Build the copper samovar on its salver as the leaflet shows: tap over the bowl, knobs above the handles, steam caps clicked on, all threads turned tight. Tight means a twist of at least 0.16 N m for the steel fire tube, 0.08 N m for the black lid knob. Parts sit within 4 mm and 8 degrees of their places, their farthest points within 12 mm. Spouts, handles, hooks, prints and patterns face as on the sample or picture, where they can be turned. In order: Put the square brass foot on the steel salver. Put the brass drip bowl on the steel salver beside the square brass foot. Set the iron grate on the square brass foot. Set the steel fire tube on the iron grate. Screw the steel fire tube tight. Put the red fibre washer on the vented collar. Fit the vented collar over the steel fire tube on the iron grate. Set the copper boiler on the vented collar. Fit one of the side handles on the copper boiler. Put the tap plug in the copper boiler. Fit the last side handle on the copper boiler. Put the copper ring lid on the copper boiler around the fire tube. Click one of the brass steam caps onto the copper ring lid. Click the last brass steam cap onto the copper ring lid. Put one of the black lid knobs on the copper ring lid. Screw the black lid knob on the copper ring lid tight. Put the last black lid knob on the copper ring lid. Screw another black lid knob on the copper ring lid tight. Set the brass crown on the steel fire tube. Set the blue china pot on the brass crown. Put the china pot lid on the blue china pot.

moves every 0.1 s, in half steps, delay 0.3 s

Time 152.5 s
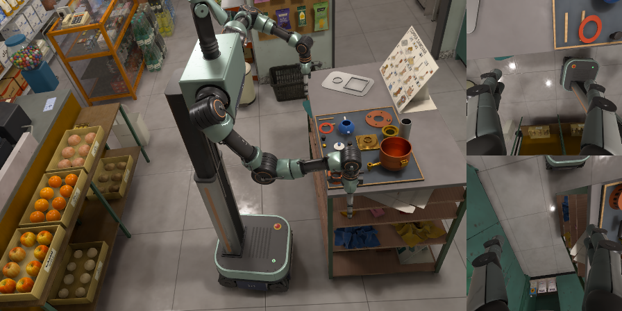C545 R560809474500600500517500599126t500425646i512574647m488574647e482763487 L544801661500600500483500401126t500575645i512426647m488426647e478708689

R497498498 L496496500
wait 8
R498496499 L496500500t500499500i500501500m500501500
R498480499500500496500 L496514500500494500500t500491500i500509500m500509500
R496458495499500490500 L496532500500488500500t500488500i500512500m500512500
R489432484497500486500 L496556500501480498500t500489500i500511500m500511500
R482414468497500482500 L495570501501476498500t500491500i500511500m500511500
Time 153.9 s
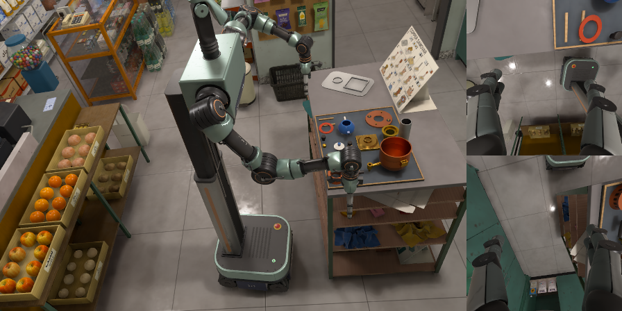C545 R560809474500600500517500599126t500425646i512574647m488574647e482763487 L544802661500600500483500401126t500575645i512426647m488426647e477708689

R473414444496500479500 L496564500501478498500t500493500i500511500m500511500
R466428425496500479500 L497546498501484498500t500494500i500511500m500511500
R461448411496500479500 L498522496502490501500t500494500i500511500m500511500
R461460411497500482500 L498506496t500494500i500511497m500511497
R470474430499500486500 Lt500493500i500511493m500511493
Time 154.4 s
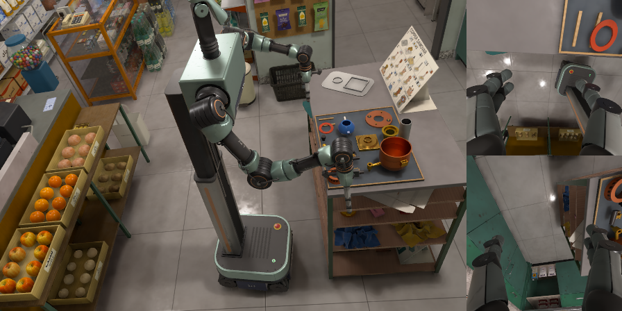C545 R558793470512599498517500599126t500425646i512574647m488574647e477765481 L543815662500600499498499400102t500561646i512441647m488441647e469734680

R479482454499500490500 Lt500492499i500512487m500512487
R487492476499500495500 Lt500491497i500510486m500510486
R495496490 Lt500491494i500504493m500504493
L499498502t500491491i500502495m500502495
R498498499 Lt500491489i500501498m500501498
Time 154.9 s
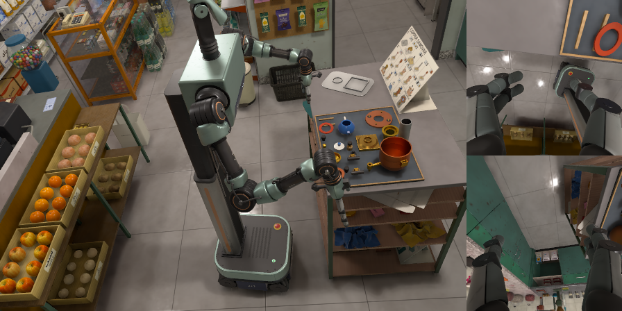C545 R550782448528596496517499599126t500425646i512574647m488574647e463761455 L543819661499600500504500400071t500550646i512462640m488462640e469739677

Lt500496493
Lt500498496
Lt500498496
Lt500497499i500501500m500501500
R496498500 L497498501t500496501i500504499m500504499
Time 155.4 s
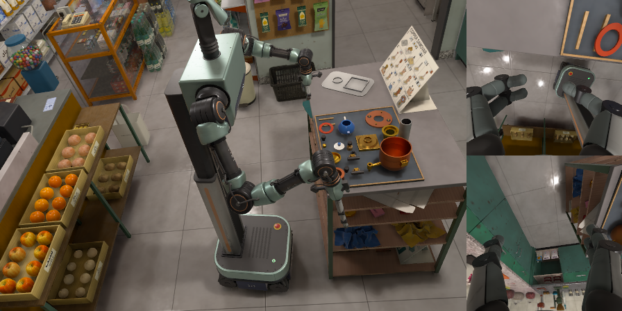C545 R550781447529596495517500599126t500425646i512574647m488574647e461761453 L543819661499600500504500400051t500536634i512468631m488468631e469739677

L496496500t500499499i500500501m500500501
L496496500i500499500m500499500
R497498498
Li500499500m500499500
Lt500500499
